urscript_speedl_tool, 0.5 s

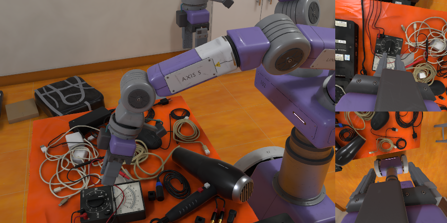R 63 397 877, 0 100 0, -28 0 96, 94. L -148 555 560, -36 93 -11, -22 3 97, 24. Camera 656, -1 56 83, 100 2 0

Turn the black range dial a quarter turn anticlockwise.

speedl(in_tool([0.000, 0.000, 0.000, 0.00, 0.00, 0.00]), a=5) # right
rq_move(0) # right
speedl(in_tool([0.009, -0.008, 0.032, -0.01, 0.04, 0.01]), a=5) # left
rq_move(189) # left
